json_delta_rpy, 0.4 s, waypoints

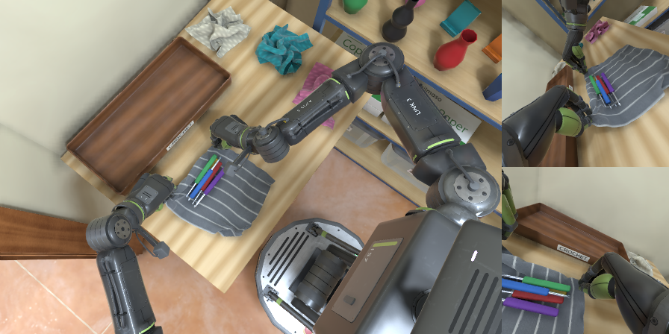R 532 -92 51, 18 19 -96, 97 -18 14, 0, tips 14 43 125, 20 51 126, 4 49 126, -13 47 122, -28 49 110. L 548 99 76, 10 -7 -99, -8 99 -8, 0, tips 16 -42 123, 22 -55 125, 4 -54 125, -13 -50 122, -28 -52 110. Base. Camera 295 96 933, 14 -21 -97, -81 -59 1

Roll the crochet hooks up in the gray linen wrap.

{"right": {"position": {"x": -1.5, "y": -0.2, "z": 0.9}, "rotation": {"roll": 0.1, "pitch": -1.7, "yaw": 0.0}, "thumb": {"thumb_x": 2.3, "thumb_y": 16.7, "thumb_z": -6.6}, "index": {"index_x": -0.5, "index_y": -10.2, "index_z": -4.0}, "middle": {"middle_x": 0.5, "middle_y": -5.9, "middle_z": -2.9}, "ring": {"ring_x": 0.0, "ring_y": 0.6, "ring_z": 0.0}, "little": {"little_x": 0.0, "little_y": -0.1, "little_z": 0.0}}, "left": {"position": {"x": -1.9, "y": 0.2, "z": 4.2}, "rotation": {"roll": -0.2, "pitch": -2.4, "yaw": -0.1}, "thumb": {"thumb_x": 0.0, "thumb_y": -8.0, "thumb_z": -3.2}, "index": {"index_x": -0.7, "index_y": 7.2, "index_z": -2.8}, "middle": {"middle_x": 0.4, "middle_y": 2.9, "middle_z": -1.3}, "ring": {"ring_x": 0.0, "ring_y": 0.1, "ring_z": 0.0}, "little": {"little_x": 0.1, "little_y": 0.0, "little_z": 0.0}}, "base": {"forward": 0.1, "left": 0.0, "turn_left": 0.0}}
